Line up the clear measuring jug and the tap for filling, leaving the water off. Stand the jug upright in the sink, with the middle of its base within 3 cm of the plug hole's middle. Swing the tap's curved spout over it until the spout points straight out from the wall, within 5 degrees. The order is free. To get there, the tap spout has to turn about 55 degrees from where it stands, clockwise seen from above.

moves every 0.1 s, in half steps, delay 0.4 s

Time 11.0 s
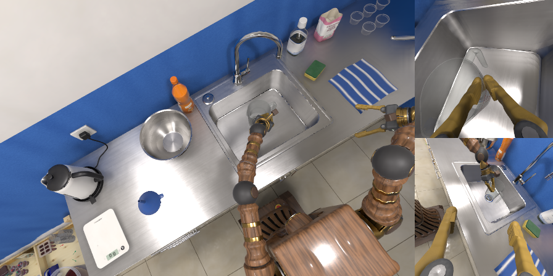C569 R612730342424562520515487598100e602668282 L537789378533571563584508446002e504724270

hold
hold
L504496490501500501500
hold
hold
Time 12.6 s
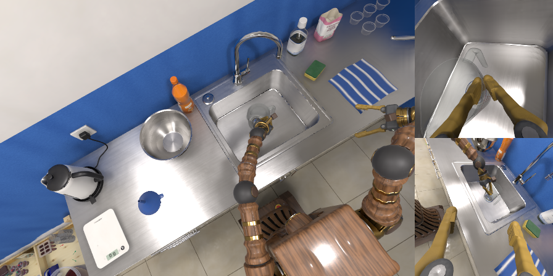C569 R612730342424562520515487598100e602668282 L537796378533570564584509447004e504729271

hold
R497498503500502500500 L501492487
R489496515500506503493 L499486483499502501500
R470492538500512503500 L492462473
R450488563500520506488 L487432461
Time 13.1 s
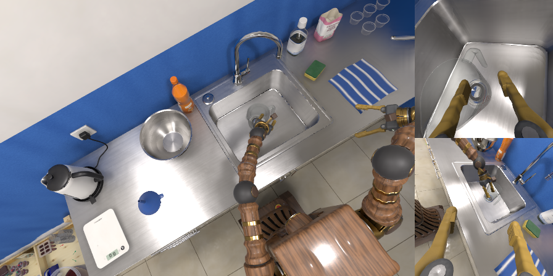C569 R612730342424562520515487598100e602668282 L537796378533570564584509447056e504729271

R432484584499526507500e444534530 L477408448500500500500
R421482596500530508494e439538533 L470394439
R416482602500532508500e437542532 L459396429
R414482606502534510495e442544530 L451402421
R414482606500536511500e446546532 L440414411
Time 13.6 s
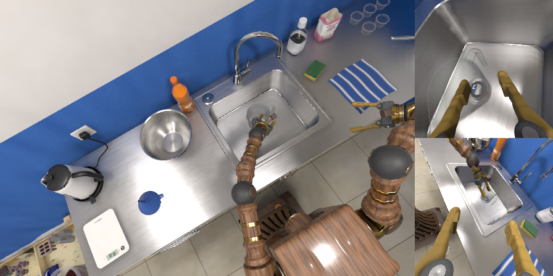C569 R607729348425561524521488597088e599669282 L536792375533571563584509446056e502723269

R414480606500536511494e447548533 L432428406
R414482606500536511500e463540531 L425440402
R413482605500536511495e477532533 L422450399
R413480605502534510500e481534537 L425458405
R414478606502536510494e476546546 L433464413
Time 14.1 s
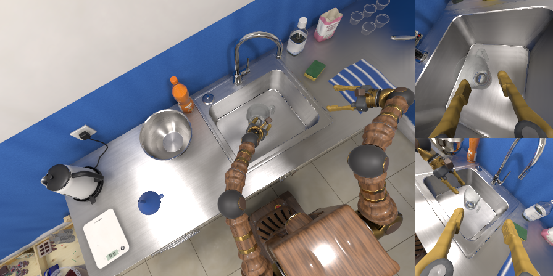C569 R590726369428557540542490590077e588674285 L526772361532570563584509447056e491700257

R414480606502536510500e471558555 L447474431
R414480606502536510496e468570563 L462480450
R420482598502532510500e473574567 L478488468
R429484587502530510500e480574569 L489492482
R446488567503524508500e488568563
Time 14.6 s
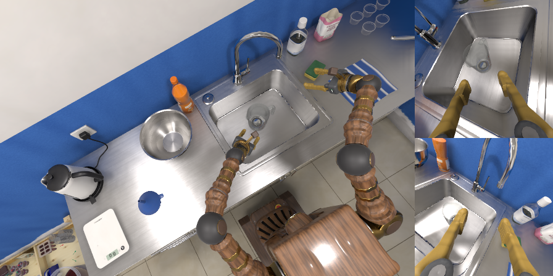C569 R573722392436553555563495578060e583679288 L510762342532570564584509447056e476688239

R462490547503518506500
R478494526502512504500
hold
hold
hold
